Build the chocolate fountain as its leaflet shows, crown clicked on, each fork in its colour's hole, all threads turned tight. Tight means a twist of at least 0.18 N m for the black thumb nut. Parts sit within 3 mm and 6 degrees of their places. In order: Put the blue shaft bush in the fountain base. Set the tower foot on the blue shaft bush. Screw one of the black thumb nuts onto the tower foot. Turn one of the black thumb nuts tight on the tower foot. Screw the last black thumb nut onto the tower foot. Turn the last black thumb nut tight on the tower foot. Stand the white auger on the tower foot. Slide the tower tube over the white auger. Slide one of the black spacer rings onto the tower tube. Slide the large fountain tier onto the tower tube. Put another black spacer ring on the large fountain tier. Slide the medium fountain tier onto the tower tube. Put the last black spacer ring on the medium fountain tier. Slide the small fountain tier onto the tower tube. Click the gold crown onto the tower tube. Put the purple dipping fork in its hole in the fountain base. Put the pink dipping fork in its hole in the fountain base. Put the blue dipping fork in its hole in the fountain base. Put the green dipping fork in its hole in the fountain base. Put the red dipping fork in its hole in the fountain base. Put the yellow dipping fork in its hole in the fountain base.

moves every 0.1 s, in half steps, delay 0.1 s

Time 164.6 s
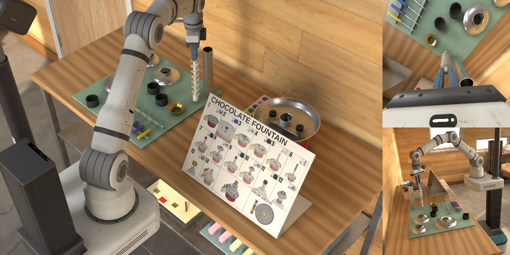C544 R492795652500600500508500600011e458710569

R528440477
R550442462
R569450448
R586456437499500499500
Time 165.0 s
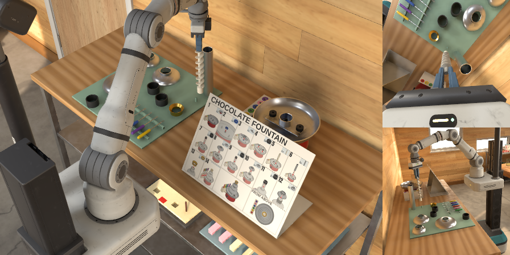C544 R498782647500600500508500600011e460706565

R594462430
R596464427500498500500
R596468427
R598470428
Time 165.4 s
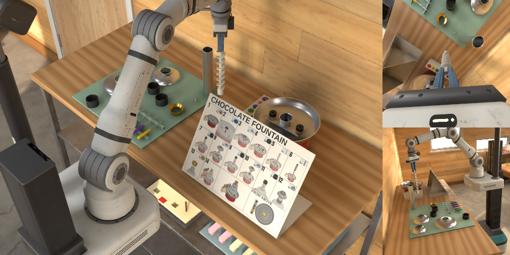C544 R518773633500600500507500600011e467702556

R598472428499498499500
R598474425
R598478425
R598484425
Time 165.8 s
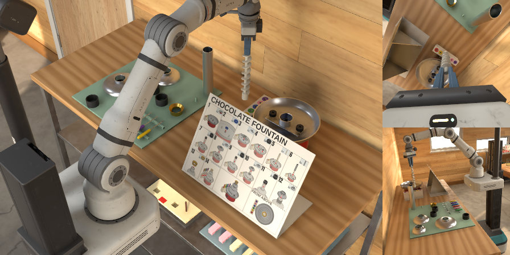C544 R540767617500600500506500600011e477703550

R599490427
R594498430
R584504437
R564510451
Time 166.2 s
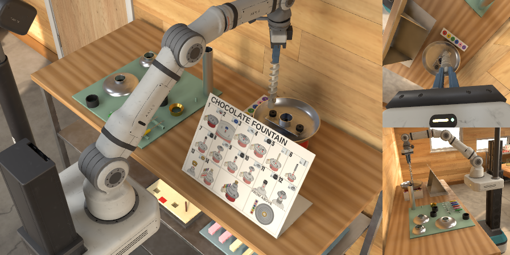C544 R562765601499600500506500600011e488708545

R543514466499498499500
R521512485
R507508496
R500502500
